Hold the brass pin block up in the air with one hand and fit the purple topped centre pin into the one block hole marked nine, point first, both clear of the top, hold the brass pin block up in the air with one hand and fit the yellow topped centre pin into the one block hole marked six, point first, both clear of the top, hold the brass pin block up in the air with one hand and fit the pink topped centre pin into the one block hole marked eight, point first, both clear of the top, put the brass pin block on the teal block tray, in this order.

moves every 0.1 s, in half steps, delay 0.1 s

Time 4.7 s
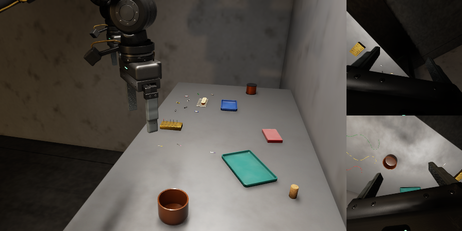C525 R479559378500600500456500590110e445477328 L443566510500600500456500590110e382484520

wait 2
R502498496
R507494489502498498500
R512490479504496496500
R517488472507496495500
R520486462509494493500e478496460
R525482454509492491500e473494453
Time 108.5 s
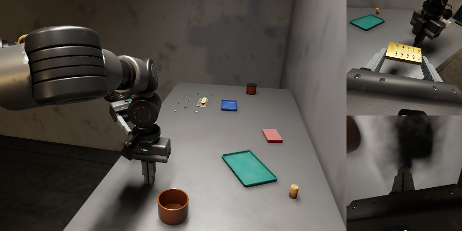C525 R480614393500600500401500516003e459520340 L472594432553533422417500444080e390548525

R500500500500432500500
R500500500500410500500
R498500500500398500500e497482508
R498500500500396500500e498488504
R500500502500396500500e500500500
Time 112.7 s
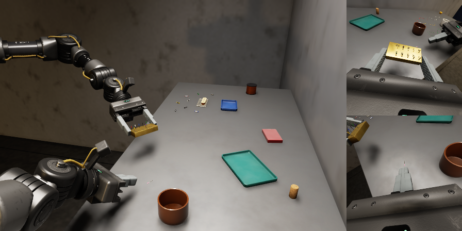C525 R471605383559550564574500433000e422545279 L472594432553533422417500444080e390548525

R525516529500508500500
R534522540500512500500
R534524542500512500500
R529524535500510500500
R518518520
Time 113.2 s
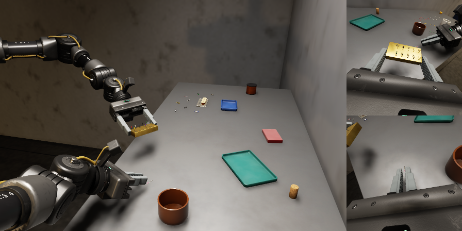C525 R478610392563550559568500427008e435547290 L472594432553533422417500444080e390548525

R507510509
R502502502
hold
R498500500
R498500500
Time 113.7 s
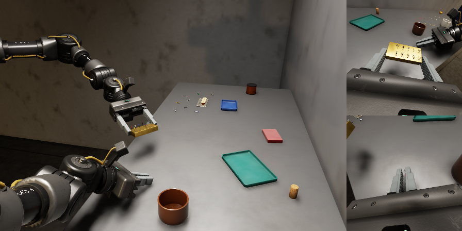C525 R479611393564550558568500426008e437548292 L472594432553533422417500444080e390548525

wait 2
R500502500
hold
R498504500
R498502500
R498498500
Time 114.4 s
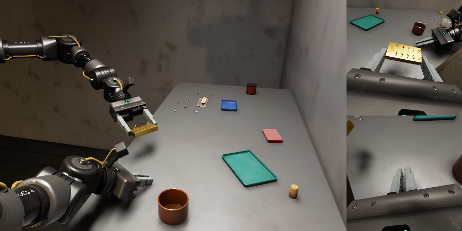C525 R479612393564550559568500426008e437548292 L472594432553533422417500444080e390548525

hold
hold
hold
hold
R500500500
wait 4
R498500500500500500497
hold
